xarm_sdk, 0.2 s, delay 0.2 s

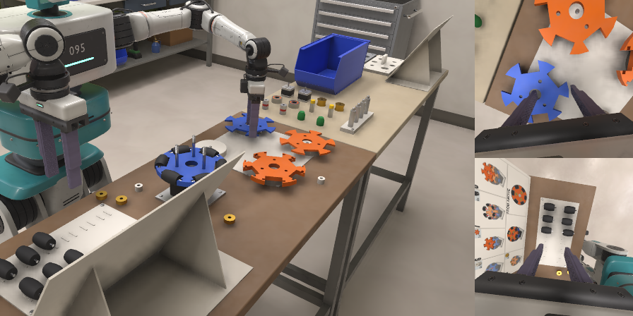R 370 -265 1053, 0 0 -100, -100 6 0, 55. L 411 448 897, 0 0 -100, 55 -84 0, 87. Base. Camera 1008 -764 1520, -41 78 -48, 87 49 6
right.set_servo_cartesian([370.1, -265.1, 1052.6, -179.9, 0.1, -93.6])
right.set_gripper_position(364)
left.set_servo_cartesian([411.0, 447.5, 897.0, -180.0, 0.2, 33.1])
left.set_gripper_position(576)
base.move(0.0, 0.0, 0.0)

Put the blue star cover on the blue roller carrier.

left.set_servo_cartesian([411.1, 447.5, 897.0, -180.1, 0.1, 33.0])
left.set_gripper_position(443)
base.move(-0.2, 0.1, 0.0)
